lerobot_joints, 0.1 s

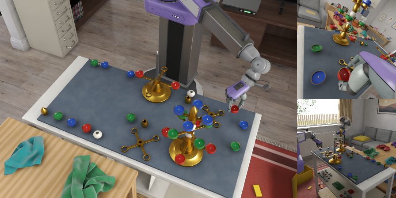R joints -64 81 249 -38 -84 113, 474 598 84, 11 14 -98, 76 -65 0, 17, tips 15 20 122, 15 71 123, 7 32 72, -8 28 66, -17 31 57. Torso joints 686. Base. Camera 1430 724 1163, -56 -35 -76, -53 85 0
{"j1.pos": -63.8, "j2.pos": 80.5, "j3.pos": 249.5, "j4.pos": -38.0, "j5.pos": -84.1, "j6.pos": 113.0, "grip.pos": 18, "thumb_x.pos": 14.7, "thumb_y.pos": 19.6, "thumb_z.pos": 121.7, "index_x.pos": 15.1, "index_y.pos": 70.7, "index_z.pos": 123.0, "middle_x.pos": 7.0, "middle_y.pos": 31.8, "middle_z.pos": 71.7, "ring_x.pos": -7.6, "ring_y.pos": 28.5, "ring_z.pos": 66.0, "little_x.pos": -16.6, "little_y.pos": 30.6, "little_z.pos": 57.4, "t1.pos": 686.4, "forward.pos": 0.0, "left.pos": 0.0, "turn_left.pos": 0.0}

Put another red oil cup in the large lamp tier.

{"j1.pos": -58.4, "j2.pos": 82.2, "j3.pos": 227.0, "j4.pos": -38.1, "j5.pos": -83.8, "j6.pos": 110.1, "grip.pos": 2, "thumb_x.pos": 15.8, "thumb_y.pos": 33.5, "thumb_z.pos": 118.7, "index_x.pos": 17.0, "index_y.pos": 56.4, "index_z.pos": 120.9, "middle_x.pos": 7.0, "middle_y.pos": 32.3, "middle_z.pos": 70.5, "ring_x.pos": -8.7, "ring_y.pos": 28.4, "ring_z.pos": 63.2, "little_x.pos": -16.4, "little_y.pos": 31.0, "little_z.pos": 57.1, "t1.pos": 686.4, "forward.pos": 0.0, "left.pos": -0.1, "turn_left.pos": 0.0}
